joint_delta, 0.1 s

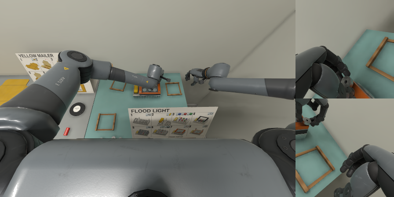R joints 60 86 -98 111 40 -18 52, 552 -303 127, 1 -1 -100, 91 41 0, 35, tips 17 21 124, 26 72 124, 6 72 124, -13 40 67. L joints 76 24 -105 83 33 -46 90, 595 -88 87, 1 0 -100, -94 33 -1, 22, tips 17 -26 124, 25 -65 125, 6 -63 124, -14 -42 56. Torso joints 753. Base. Head 0 62. Camera 114 0 689, 47 0 -88, 0 -100 0

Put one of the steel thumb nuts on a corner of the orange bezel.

R500500500500500500500499t500500500i500500500m500500500r500500500 L500500500500499500500504t500502500i500499500m500498500r500500500 B500500500 E500500
